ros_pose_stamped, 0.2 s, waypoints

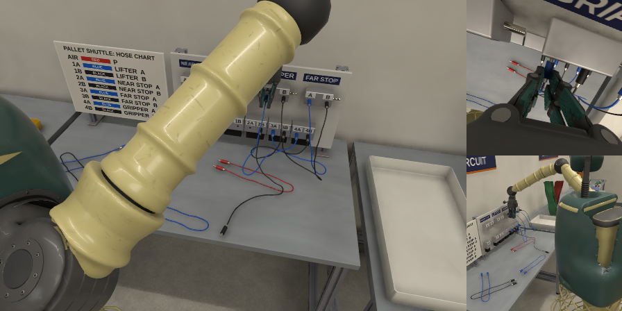R 893 -65 1058, 6 3 -100, 44 -90 0, 12. Base. Camera 3 -553 1665, 63 43 -65, 59 -81 3
pose: {position: {x: 0.8934, y: -0.0651, z: 1.0585}, orientation: {x: -0.974, y: -0.224, z: -0.034, w: 0.009}}
gripper: {position: 0.0124}
base: {forward: 0.0000, left: 0.0000, turn_left: 0.000}

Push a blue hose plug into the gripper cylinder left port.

pose: {position: {x: 0.9010, y: -0.0624, z: 1.0582}, orientation: {x: -0.974, y: -0.222, z: -0.035, w: 0.009}}
gripper: {position: 0.0000}
